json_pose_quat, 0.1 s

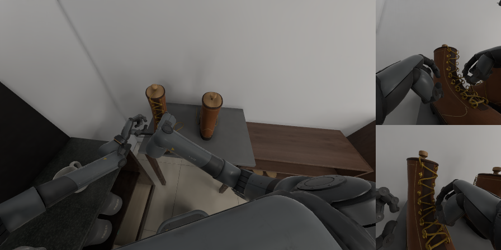R 590 -21 139, 69 5 -72, 56 -67 49, 0, tips 17 40 108, 24 50 109, 6 44 66, -13 42 58. L 608 73 126, 30 -89 -34, -70 3 -71, 3, tips 17 -32 108, 25 -60 109, 6 -44 75, -13 -40 67. Base. Camera 125 -20 630, 62 -17 -76, -27 -96 0
{"right": {"position": [0.590, -0.021, 0.139], "rotation": [0.129, 0.844, 0.386, 0.350], "gripper": 0.000, "thumb": [0.017, 0.040, 0.108], "index": [0.024, 0.050, 0.109], "middle": [0.006, 0.044, 0.066], "ring": [-0.013, 0.042, 0.058]}, "left": {"position": [0.608, 0.073, 0.126], "rotation": [0.112, 0.407, -0.709, 0.565], "gripper": 0.003, "thumb": [0.017, -0.032, 0.108], "index": [0.025, -0.060, 0.109], "middle": [0.006, -0.044, 0.075], "ring": [-0.013, -0.040, 0.067]}, "base": [0.000, 0.000, 0.000]}

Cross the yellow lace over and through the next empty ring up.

{"right": {"position": [0.591, -0.020, 0.136], "rotation": [0.118, 0.841, 0.391, 0.355], "thumb": [0.018, 0.044, 0.106], "index": [0.024, 0.046, 0.107]}, "left": {"position": [0.608, 0.071, 0.125], "rotation": [0.159, 0.433, -0.688, 0.560], "thumb": [0.018, -0.033, 0.108], "index": [0.025, -0.061, 0.109]}}
